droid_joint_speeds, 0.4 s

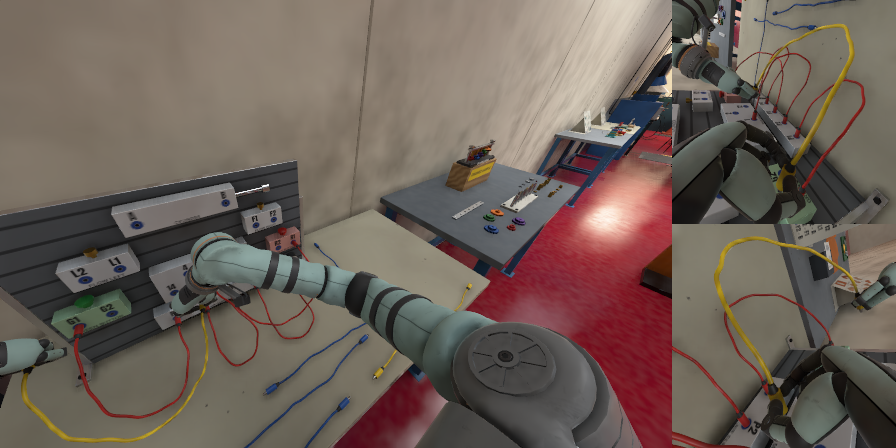R joints 55 24 -38 97 74 -94 -9, 531 -20 178, 46 -20 -87, 9 98 -18, 3, tips 17 27 91, 15 47 93, 5 38 53. L joints 49 62 -34 110 95 -76 -30, 526 213 226, 54 18 -82, -6 98 18, 3, tips 15 -28 90, 18 -48 91, 5 -38 54. Torso joints 290. Base. Head -38 31. Camera 107 -54 637, 64 -52 -57, -61 -79 5

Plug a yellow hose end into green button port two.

[0.26, -0.34, -0.05, -0.77, -0.02, 0.34, -0.55, 1.00, 0.000, 0.000, 0.000, 0.000, 0.000, 0.000, 0.000, 0.000, 0.000, 0.07, -0.12, 0.01, -0.33, 0.12, 0.02, -0.42, 1.00, 0.000, -0.003, -0.002, 0.000, 0.003, -0.001, 0.000, 0.000, -0.003, 0.000, 0.000, 0.000, 0.000, 0.00, 0.00]
